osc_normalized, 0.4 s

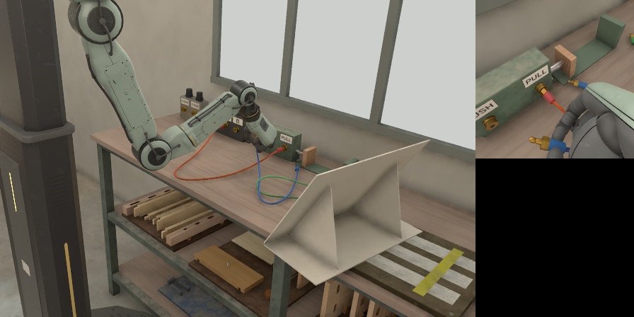R 634 -78 74, 21 57 -79, 51 -75 -41, 1, tips 21 41 128, 25 68 131, 8 54 76, -14 52 67. Base. Camera -524 -1090 694, 66 63 -40, 70 -71 5

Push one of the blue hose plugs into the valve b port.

[0.063, 0.511, 0.005, 0.093, 0.272, -0.304, 1.00, 0.000, 0.000, 0.000, 0.000, 0.000, 0.000, 0.000, 0.000, 0.000, 0.000, 0.000, 0.000, 0.000, 0.000, 0.000]
